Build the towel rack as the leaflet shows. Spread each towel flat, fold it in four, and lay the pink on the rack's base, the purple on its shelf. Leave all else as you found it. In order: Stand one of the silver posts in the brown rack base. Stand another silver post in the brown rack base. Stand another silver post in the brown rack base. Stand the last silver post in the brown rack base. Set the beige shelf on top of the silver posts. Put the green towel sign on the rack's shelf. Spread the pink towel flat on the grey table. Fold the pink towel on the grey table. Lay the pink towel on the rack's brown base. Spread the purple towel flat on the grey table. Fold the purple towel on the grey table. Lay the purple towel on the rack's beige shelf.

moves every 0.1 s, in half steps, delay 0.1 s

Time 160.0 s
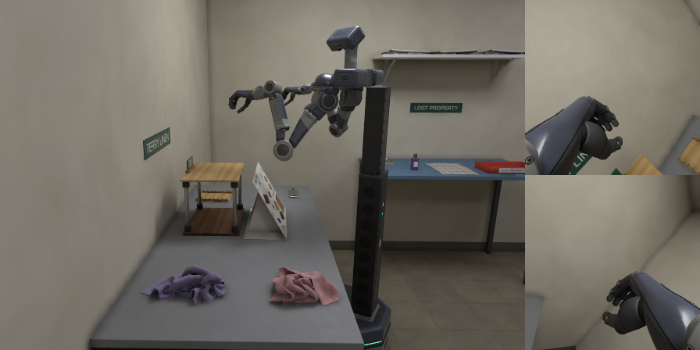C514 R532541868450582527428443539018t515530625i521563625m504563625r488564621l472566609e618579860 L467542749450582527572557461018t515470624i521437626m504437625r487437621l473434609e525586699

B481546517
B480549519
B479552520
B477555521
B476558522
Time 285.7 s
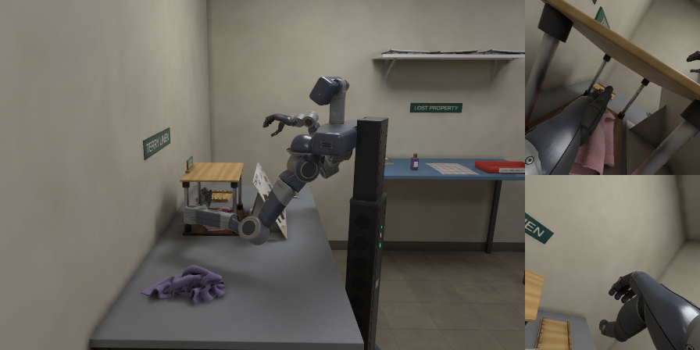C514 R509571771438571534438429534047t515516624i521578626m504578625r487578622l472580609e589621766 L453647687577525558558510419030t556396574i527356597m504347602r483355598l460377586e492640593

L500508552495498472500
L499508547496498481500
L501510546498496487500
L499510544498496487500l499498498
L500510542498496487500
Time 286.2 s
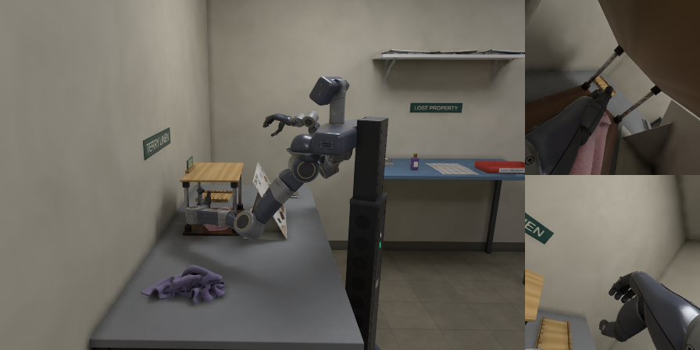C514 R509571771438571534438429534047t515516624i521578626m504578625r487578622l472580609e589621766 L453649700580512559560496420030t556396574i527356597m504347602r483355598l461379587e488638600

L502510540499498488500l500498497
L501512533499498491500
L503512525499498496500l500500499
L503510515500500497500l500501501
L505506507
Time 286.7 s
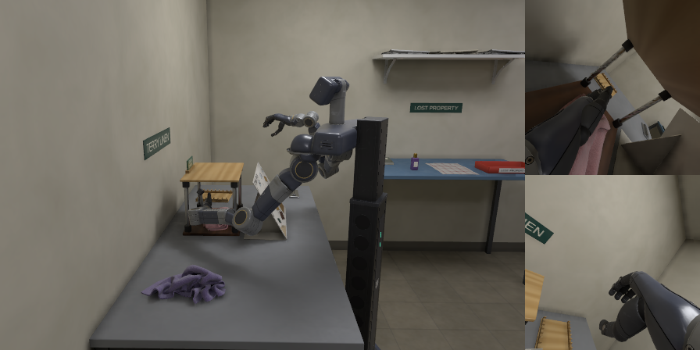C514 R509571771438571534438429534047t515516624i521578626m504578625r487578622l472580609e589621766 L453653710580506560561490421030t556396574i527356597m504347602r483355598l460377584e486638608

hold
hold
L500500497
hold
hold
L508498497500502500500
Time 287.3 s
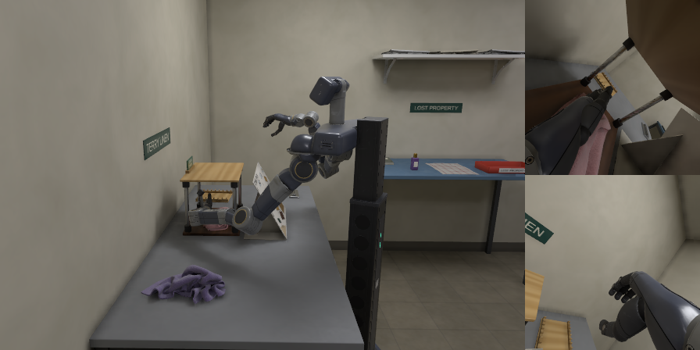C514 R509571771438571534438429534047t515516624i521578626m504578625r487578622l472580609e589621766 L453654711580506560560490421030t556396574i527356597m504347602r483355598l460378586e486637609

L512498496500504500500
L521500495500506500500
L528498495500508500500
L530496494500508500500
L530496494500510500500e499500491
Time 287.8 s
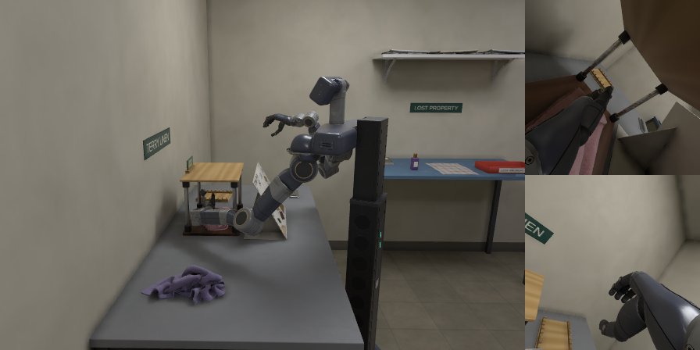C514 R509571771438571534438429534047t515516624i521578626m504578625r487578622l472580609e589621766 L458653710583506556556489418030t556396574i527356597m504347602r483355598l460378586e487638608

L530494494500510500500e497498495
L526490492503510500500e500498497
L528492490503512500500
L528492490503512500500
L526492492502512499500
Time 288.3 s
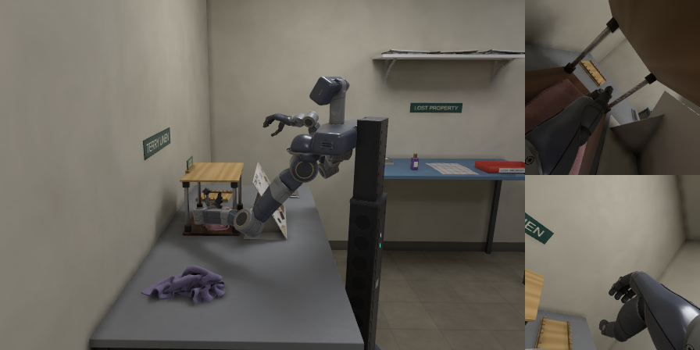C514 R509571771438571534438429534047t515516624i521578626m504578625r487578622l472580609e589621766 L465652708588505547548490413030t556396574i527356597m504347602r483355598l460378586e488639607

L526494489500512500500
L525496490500512500500
L525498490500512500500
L519498492500510500500
L511498495500506500500
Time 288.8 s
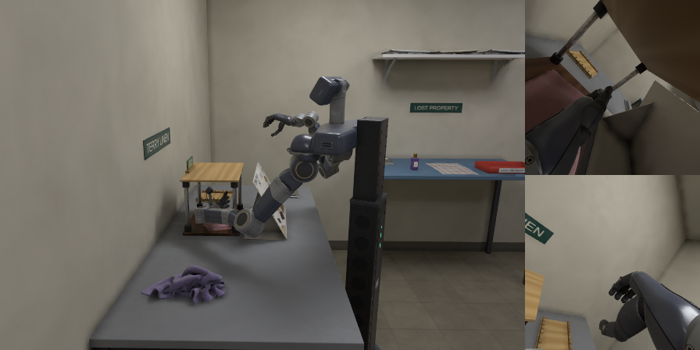C514 R509571771438571534438429534047t515516624i521578626m504578625r487578622l472580609e589621766 L472651705593505537537491408030t556396574i527356597m504347602r483355598l460378586e488639606

L505498497
L503500498
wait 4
L500498497
hold
hold
L502498496
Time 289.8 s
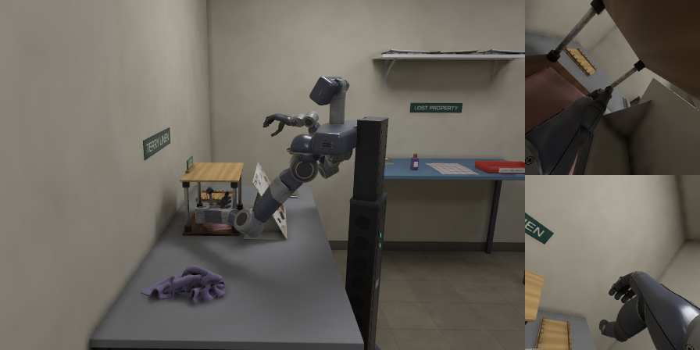C514 R509571771438571534438429534047t515516624i521578626m504578625r487578622l472580609e589621766 L473651705593505536536490407030t556396574i527356597m504347602r483355598l460378586e488639606

hold
hold
hold
L497496495504498502500
L491492491507494503500
L485486482509490506500
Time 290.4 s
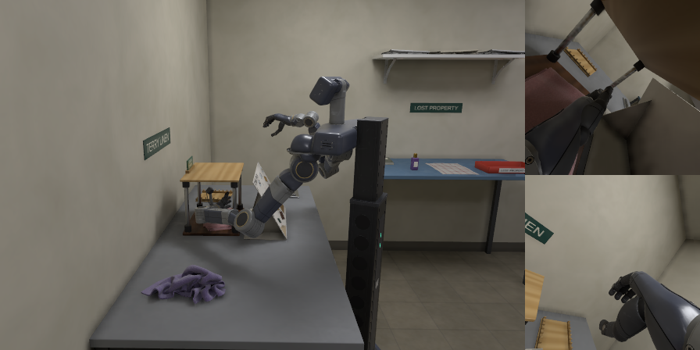C514 R509571771438571534438429534047t515516624i521578626m504578625r487578622l472580609e589621766 L473651704593505536537492407030t556396574i527356597m504347602r483355598l460378586e488639606

L479484471512488511500
L479484456513490515500e511506468
L478484445511490519500
L478486437511492522500
L480488436510494525500
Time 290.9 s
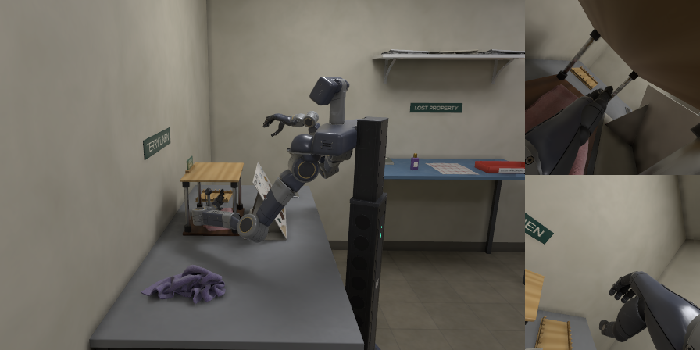C514 R509571771438571534438429534047t515516624i521578626m504578625r487578622l472580609e589621766 L467647695588512546546506411030t556396574i527356597m504347602r483355598l460378586e492642598

L480492436507492531500
L478496435505492535500e515502462
L481500435506492540500e515500462
L481504438504490544500
L481506438502490545500
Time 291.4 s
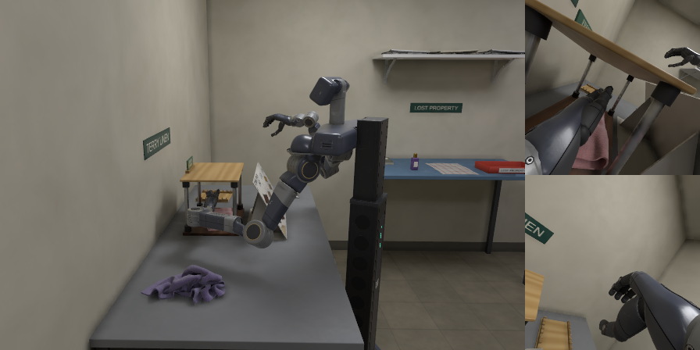C514 R509571771438571534438429534047t515516624i521578626m504578625r487578622l472580609e589621766 L460647678577534554547527416030t556396574i527356597m504347602r483355598l460378586e498643588

L481506438502490545500
L482506439504490544500
L484506445504492541500
L488506459502494530500
L493502473501496519500
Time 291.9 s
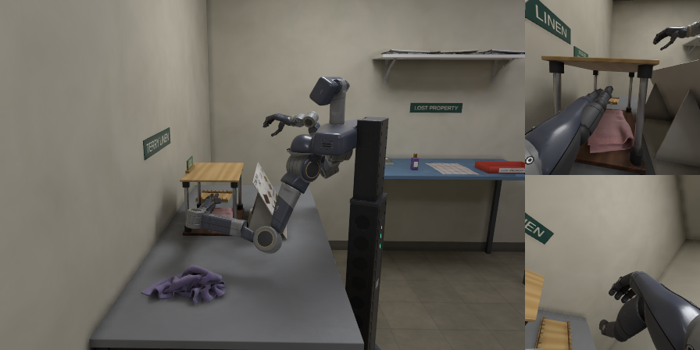C514 R509571771438571534438429534047t515516624i521578626m504578625r487578622l472580609e589621766 L454650662550560562539549422030t556396574i527356597m504347602r483355598l460378586e506646582

L498500487500498510500
hold
hold
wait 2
L503500500
hold
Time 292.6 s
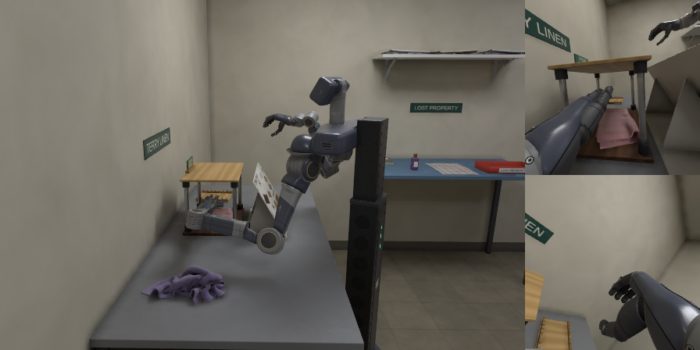C514 R509571771438571534438429534047t515516624i521578626m504578625r487578622l472580609e589621766 L452650658543564563536552423030t556396574i527356597m504347602r483355598l460378586e508647581

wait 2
Lt503502501i500502502
Lt518519512i498510511m500506506r500502502
Lt521547530i496521519m500517514r501510510l502503503
Lt499575543i496529521m500533519r503519516l505506508
Lt456588538i497527516m499535515r504530519l509514514
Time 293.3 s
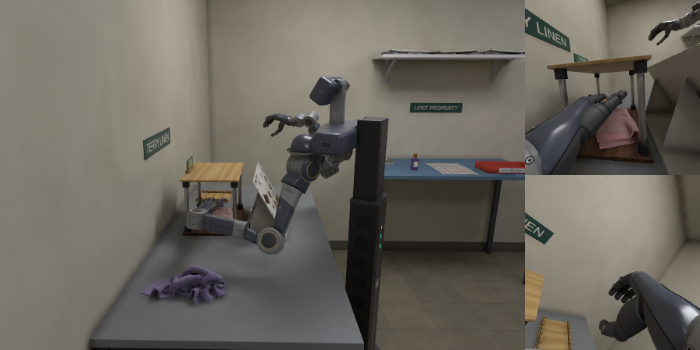C514 R509571771438571534438429534047t515516624i521578626m504578625r487578622l472580609e589621766 L452650658543564563536552423046t577427595i524372612m504360613r483362604l462379588e508647581

Lt442569520m499524509r503521512l509514513
Lt460539503i499508503m500514503r502516507l506510508
Lt483518497r501509503l503505503
Lt492507498
Lr500502500
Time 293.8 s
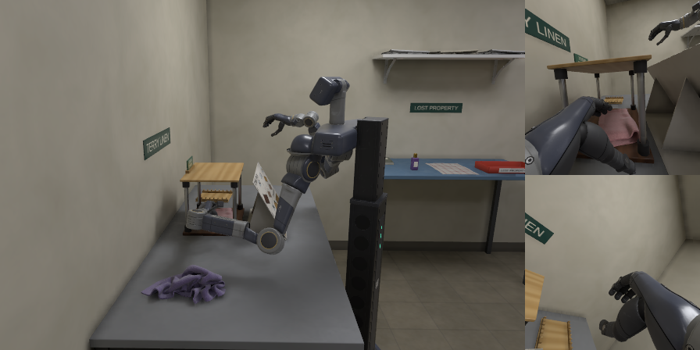C514 R509571771438571534438429534047t515516624i521578626m504578625r487578622l472580609e589621766 L452650658543564563536552423096t519512623i521395624m504394625r487393622l472396602e508647581

hold
R500506497499500498500 L504494495t498491501i500513501m500508500r500508500l500506504
R495520496498500497500 L508486484t499488501i500517501m500512500r500512500l500508505e501494487
R488540494495500493500 L513474469t500485501i500515501m500512500r500512500
R480560489495500489500 L519460455t500488500i500514500m500512500r500512500l500508504
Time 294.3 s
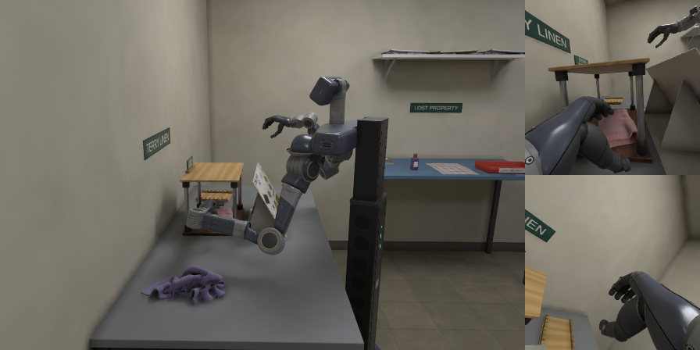C514 R508576770440573533436432536047t515516624i521578626m504578625r487578622l472580609e588624764 L454647655543564563536552423077t515500624i521411625m504405625r487405622l472403606e509646579

R475574488494500487500 L524450444t500488500i500511500m500512500r500512500l500509503
R475578488492500486500 L527446437t500488500i500505500m500512500r500512500l500511502
R478566489494500487500 L525444441500500500500t500498500i500501500m499500500r500509500l500510500
R485546493496500491500 L520444449498496501500t500493500i500505500m500500499
R493528497e503508493 L508444463495486506500t500502500i500501500m500501500l500501500e510490476
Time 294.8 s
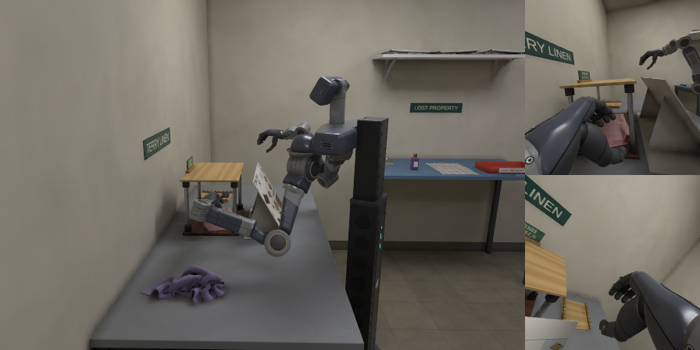C514 R502594768449581528429441539047t515516624i521578626m504578625r487578622l472580609e587632758 L459634641542564564537552423054t515488625i521421625m504416625r488421622l472419609e514646575

R499510498499500498500 L494446485491476511500t500494500i500503500m500505500l500501500e507490478
L481448504487468516500t500499500i500499500m500503500l500501500e501490484
L473448514485462520500t500497500i500501500m500501500e498490487
R502500499 L471448518485460520500t500501500i500499500m500503500e492488486
L471448521485460520500
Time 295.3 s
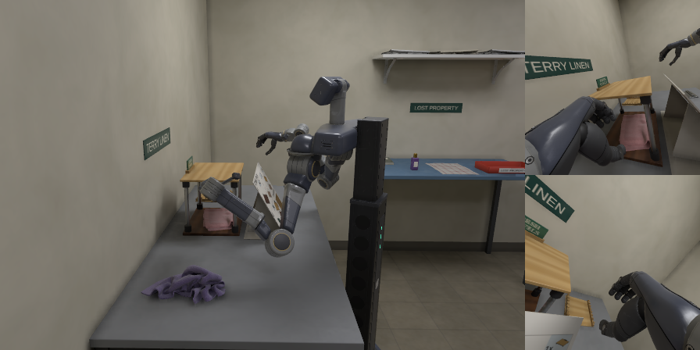C514 R501596767450582528428443540047t515516624i521578626m504578625r487578622l472580609e588633757 L453619640510577563553549431047t515484625i521423625m504420625r488422622l472420609e515642568

L470450523485460520500m500502500
L472450522485458520500
L471450521486458522500
L470450523486460522500
L470452523485460520500
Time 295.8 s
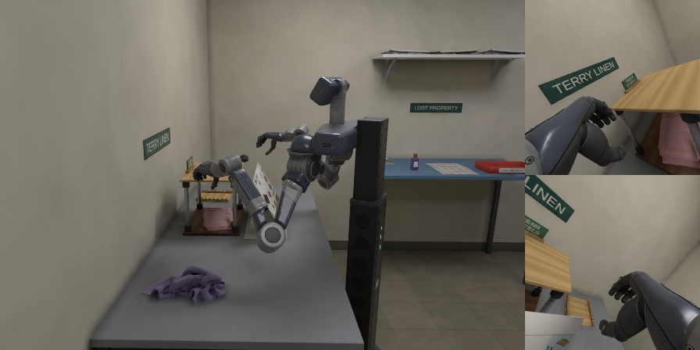C514 R501596767450582528428443540047t515516624i521578626m504578625r487578622l472580609e588633757 L443607645475584549566552445047t515485625i521423625m504422625r488422622l472420609e508636565

L471454521485460520500
L475460517488468518500
L484472512492478513500
L492484506496486508500e473476507
L498492501e488486501
